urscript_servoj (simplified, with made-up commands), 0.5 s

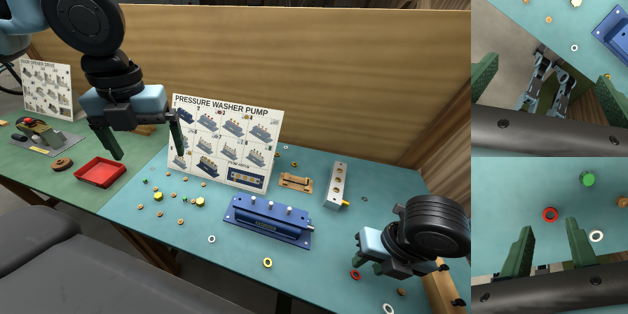R joints 105 53 -100 124 80 -80 72, 389 -224 66, 0 0 -100, 0 -100 0, 36. L joints 6 133 31 126 131 -75 73, 349 279 313, 0 0 -100, 43 -90 0, 110. Torso joints 460. Base. Camera 158 28 543, 69 25 -68, 34 -94 0
right: servoj([1.8285, 0.9288, -1.7495, 2.1600, 1.3877, -1.3940, 1.2484])
right: rq_move(171)
left: servoj([0.0961, 2.3188, 0.5393, 2.1923, 2.2778, -1.3095, 1.2696])
left: rq_move(0)
set_torso([0.460])
set_base([0.000, 0.000, 0.0000])

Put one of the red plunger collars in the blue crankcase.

right: servoj([1.7750, 0.9214, -1.7702, 2.1383, 1.3239, -1.3557, 1.2505])
set_base([0.000, 0.000, -0.0001])
